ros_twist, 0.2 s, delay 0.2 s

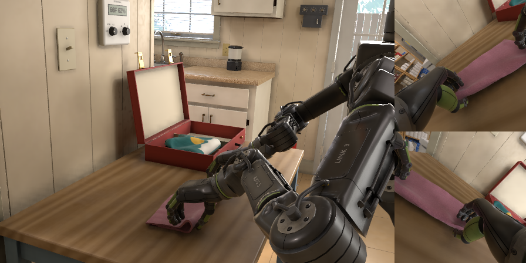R 395 -1 28, 24 8 -97, 97 3 24, 28, tips 15 26 125, 21 68 125, 4 68 125, -13 68 122, -27 70 110. L 401 200 27, 22 -8 -97, -97 4 -22, 31, tips 15 -24 124, 21 -70 125, 4 -70 126, -13 -70 122, -27 -72 109. Base. Camera 106 920 461, 35 -89 -27, -92 -38 4

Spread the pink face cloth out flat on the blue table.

right_twist: {linear: {x: 0.011, y: 0.002, z: -0.001}, angular: {x: -0.03, y: 0.05, z: 0.00}}
right_gripper: {position: 0.038}
right_thumb: {thumb_x: 0.000, thumb_y: -0.008, thumb_z: 0.000}
right_index: {index_x: 0.000, index_y: 0.009, index_z: 0.001}
right_middle: {middle_x: 0.000, middle_y: 0.009, middle_z: 0.000}
right_ring: {ring_x: 0.000, ring_y: 0.008, ring_z: 0.000}
right_little: {little_x: 0.002, little_y: 0.008, little_z: -0.005}
left_twist: {linear: {x: 0.009, y: -0.002, z: 0.002}, angular: {x: 0.01, y: 0.08, z: 0.00}}
left_gripper: {position: 0.038}
left_thumb: {thumb_x: 0.000, thumb_y: 0.005, thumb_z: 0.000}
left_index: {index_x: 0.000, index_y: -0.006, index_z: 0.000}
left_middle: {middle_x: 0.000, middle_y: -0.007, middle_z: 0.000}
left_ring: {ring_x: 0.000, ring_y: -0.010, ring_z: 0.000}
left_little: {little_x: 0.000, little_y: -0.007, little_z: 0.000}
cmd_vel: {linear: {x: 0.000, y: 0.000}, angular: {z: 0.00}}
